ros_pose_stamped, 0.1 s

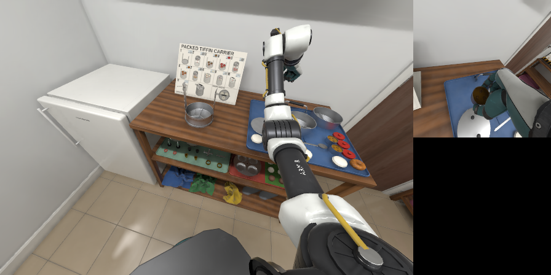R 562 -627 224, 25 2 -97, 8 -100 0, 26, tips 15 19 124, 15 75 125, 7 45 63, -11 42 56, -22 42 51. Base. Head -25 40. Camera 137 -41 507, 60 -32 -74, -42 -91 6
pose: {position: {x: 0.5623, y: -0.6272, z: 0.2237}, orientation: {x: -0.991, y: -0.042, z: -0.128, w: 0.003}}
gripper: {position: 0.0264}
thumb: {thumb_x: 0.0151, thumb_y: 0.0185, thumb_z: 0.1242}
index: {index_x: 0.0149, index_y: 0.0751, index_z: 0.1252}
middle: {middle_x: 0.0066, middle_y: 0.0447, middle_z: 0.0630}
ring: {ring_x: -0.0105, ring_y: 0.0423, ring_z: 0.0560}
little: {little_x: -0.0221, little_y: 0.0420, little_z: 0.0507}
base: {forward: 0.0000, left: 0.0000, turn_left: 0.000}
head: {pan: -0.439, tilt: 0.699}

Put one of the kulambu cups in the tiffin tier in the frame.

pose: {position: {x: 0.5932, y: -0.5809, z: 0.2356}, orientation: {x: -0.988, y: -0.085, z: -0.129, w: 0.013}}
gripper: {position: 0.0112}
thumb: {thumb_x: 0.0150, thumb_y: 0.0276, thumb_z: 0.1234}
index: {index_x: 0.0157, index_y: 0.0655, index_z: 0.1246}
middle: {middle_x: 0.0066, middle_y: 0.0448, middle_z: 0.0629}
ring: {ring_x: -0.0107, ring_y: 0.0424, ring_z: 0.0559}
little: {little_x: -0.0217, little_y: 0.0420, little_z: 0.0505}
base: {forward: 0.0001, left: -0.0001, turn_left: 0.000}
